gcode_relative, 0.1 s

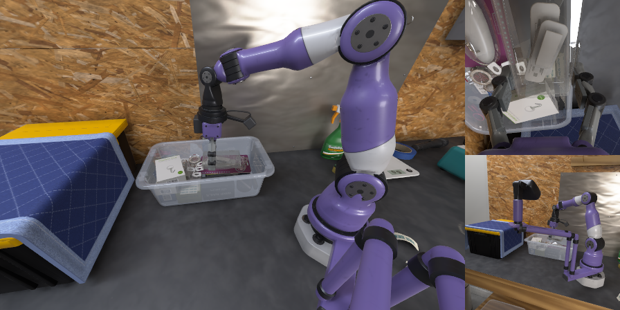R 316 68 153, 3 7 -100, -65 76 3, 57. Camera 53 329 424, 49 -66 -57, -80 -60 0

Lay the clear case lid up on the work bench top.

G91 G1 X-17.1 Y15.4 Z-0.1 A0.0 B0.0 C0.0 S47.8
